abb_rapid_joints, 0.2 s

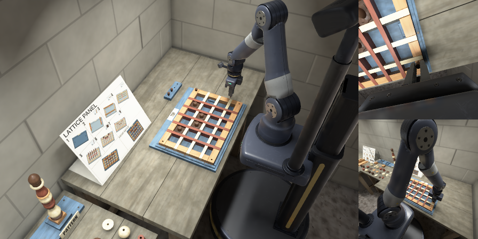R joints 37 34 113 0 34 -36, 330 -201 99, -1 0 -100, 0 -100 0, 12. Torso joints 539. Base. Camera 36 1026 1227, 30 -61 -73, -90 -43 -1
MoveAbsJ [36.6,33.6,112.7,-0.3,33.9,-36.3], vmax, fine, tool0;
g_MoveTo 12.5;
Set_torso [538.7];
Set_base [0.0,0.0,0.0];

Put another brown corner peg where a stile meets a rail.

MoveAbsJ [40.3,31.9,118.5,-0.9,30.1,-39.5], vmax, fine, tool0;
g_MoveTo 0.5;
